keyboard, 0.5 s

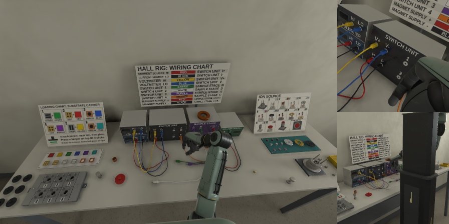R 103 696 445, -27 96 -10, -35 0 94, 10, tips 20 36 148, 21 77 150, 8 53 89, -13 49 79. Base. Head 86 42. Camera 840, 0 67 74, 100 0 0

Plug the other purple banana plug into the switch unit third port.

> d72 f47 s22 k3 e15 j11
